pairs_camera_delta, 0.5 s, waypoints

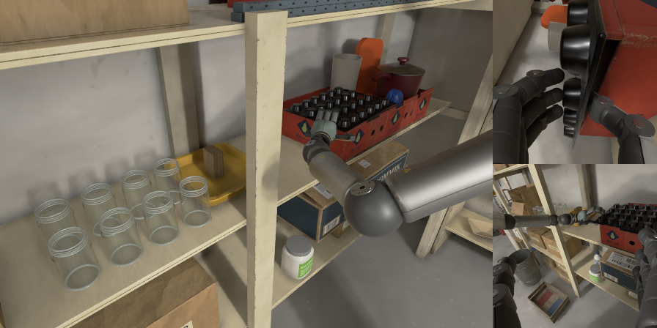R 849 -245 809, -98 12 15, 9 -40 91, 126, tips 0 -75 145, 23 74 147, 0 74 147, -23 74 147. L 280 -148 1079, 35 -50 79, 1 85 53, 18, tips 0 16 145, 23 -20 146, 0 -20 146, -23 -20 146. Camera 1568, -1 -86 -52

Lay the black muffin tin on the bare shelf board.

R: position x=+0 y=+0 z=+0 rotation rx=+0.1 ry=+0.0 rz=+0.0 | L: position x=-14 y=+17 z=-30 rotation rx=-0.1 ry=-0.4 rz=-0.3 grip=-15 thumb thumb_x=+0 thumb_y=-28 thumb_z=-15 index index_x=+0 index_y=+17 index_z=-6 middle middle_x=+0 middle_y=+17 middle_z=-6 ring ring_x=+0 ring_y=+16 ring_z=-6
